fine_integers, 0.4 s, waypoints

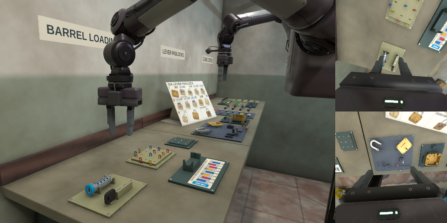R 418 -309 287, 0 0 -100, 0 -100 0, 110. L 552 380 155, 0 -1 -100, -97 -25 1, 42. Base. Camera 185 856 325, 42 -89 -19, -90 -43 3
41755,-30915,28653,-31396,-5,24,11000,55159,38027,15480,24739,-19250,-11,4183,0,0,0

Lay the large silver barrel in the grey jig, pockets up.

41777,-31293,28646,-31405,-1,17,11000,56558,43759,10510,22191,-22251,84,4182,-7,-38,-1
